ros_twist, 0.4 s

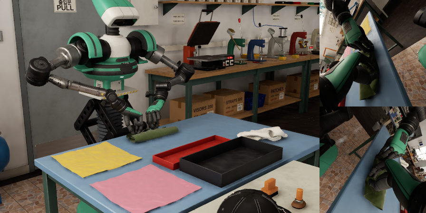R 321 -150 21, 26 -3 -97, 14 99 1, 6, tips 15 38 124, 23 58 125, 6 59 125, -10 42 60, -21 39 56. L 340 -27 23, 26 -4 -97, -4 100 -5, 8, tips 15 -37 123, 24 -59 125, 6 -59 125, -10 -41 62, -21 -41 55. Base. Camera 1519 -1347 555, -64 73 -23, 76 65 -1

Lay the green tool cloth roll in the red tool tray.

right_twist: {linear: {x: -0.009, y: -0.018, z: 0.000}, angular: {x: 0.00, y: 0.00, z: 0.00}}
right_gripper: {position: 0.021}
right_thumb: {thumb_x: 0.000, thumb_y: -0.012, thumb_z: 0.000}
right_index: {index_x: 0.000, index_y: 0.012, index_z: 0.001}
right_middle: {middle_x: 0.000, middle_y: 0.011, middle_z: 0.000}
right_ring: {ring_x: 0.000, ring_y: 0.001, ring_z: 0.005}
right_little: {little_x: 0.000, little_y: 0.000, little_z: 0.000}
left_twist: {linear: {x: -0.005, y: 0.022, z: 0.000}, angular: {x: 0.00, y: 0.00, z: 0.00}}
left_gripper: {position: 0.024}
left_thumb: {thumb_x: 0.000, thumb_y: 0.012, thumb_z: 0.001}
left_index: {index_x: 0.000, index_y: -0.013, index_z: 0.000}
left_middle: {middle_x: 0.000, middle_y: -0.013, middle_z: 0.000}
left_ring: {ring_x: 0.000, ring_y: 0.001, ring_z: 0.003}
left_little: {little_x: -0.001, little_y: 0.000, little_z: 0.004}
cmd_vel: {linear: {x: 0.000, y: 0.000}, angular: {z: 0.000}}
